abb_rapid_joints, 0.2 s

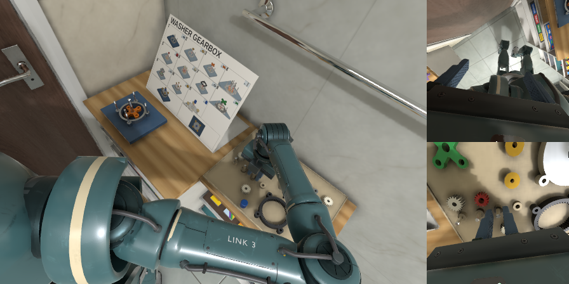R joints 100 107 -113 110 -98 78 -132, 272 -532 36, 0 0 -100, -70 -72 0, 20. L joints 167 54 -110 109 -33 115 -119, 241 243 453, 0 0 -100, 0 -100 0, 110. Torso joints 372. Base. Camera -56 -344 679, 57 -7 -82, -2 -100 8
T_ROB_R: MoveAbsJ [99.9,107.4,-112.9,109.7,-97.6,78.3,-132.2], vmax, fine, tool0;
T_ROB_R: g_MoveTo 20.2;
T_ROB_L: MoveAbsJ [166.5,53.9,-110.3,109.4,-32.9,115.3,-119.0], vmax, fine, tool0;
T_ROB_L: g_MoveTo 110.0;
Set_torso [372.1];
Set_base [0.0,0.0,0.0];

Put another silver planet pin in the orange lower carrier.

T_ROB_R: MoveAbsJ [99.8,107.4,-113.0,109.7,-97.7,78.0,-132.2], vmax, fine, tool0;
